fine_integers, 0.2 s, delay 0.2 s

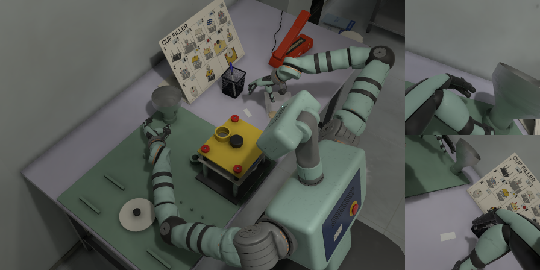R 488 -369 861, -1 0 -100, 98 17 -1, 81, tips 13 -10 103, 18 89 104, 3 90 105. L 746 -41 815, 23 -91 -33, -97 -25 1, 64, tips 13 -1 105, 20 -78 105, 6 -78 105. Base. Camera -29 643 1993, 40 -49 -78, -78 -62 -1
48789,-36948,86096,-20143,-23974,89,8060,1261,-1040,10328,1782,8902,10427,340,8964,10527,74589,-4146,81522,16714,-12875,11737,6429,1306,-89,10455,2006,-7763,10527,563,-7792,10528,0,0,0

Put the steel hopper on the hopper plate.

48780,-36929,86089,-20138,-23976,86,8060,1258,-1031,10331,1784,8896,10429,337,8961,10529,74847,-4768,81461,16816,-12909,11778,6436,1320,-17,10446,2031,-7756,10522,559,-7806,10529,-3,0,-2
